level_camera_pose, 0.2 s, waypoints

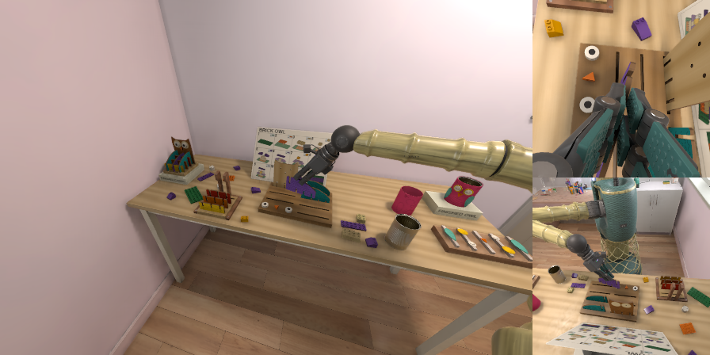R 142 395 615, -49 83 28, 51 0 86, 5. Base. Head -8 33. Camera 571, 0 54 84, 100 0 0
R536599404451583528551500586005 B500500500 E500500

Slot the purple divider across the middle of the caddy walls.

R525595405457582537564500576000
